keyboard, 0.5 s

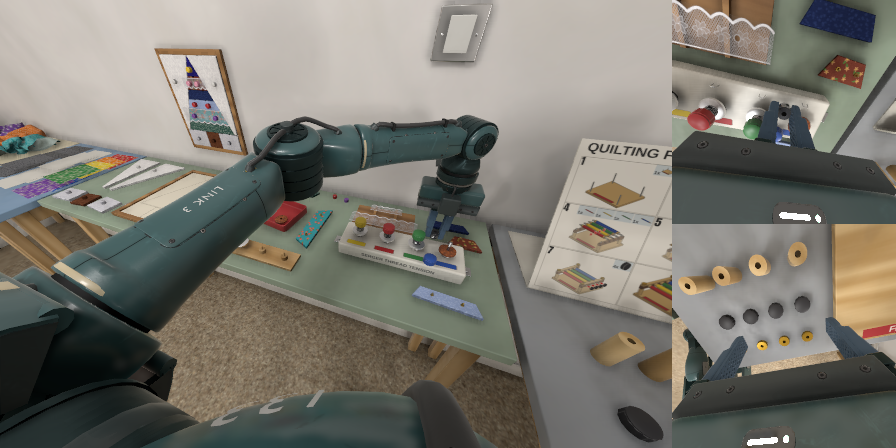R 544 265 14, 0 100 0, 94 0 -35, 110. L 224 336 380, 0 100 -1, 94 0 -34, 16. Base. Head 21 40. Camera 406, 0 64 77, 100 0 0

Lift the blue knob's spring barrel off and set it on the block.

L> a1 f19 w1 z10
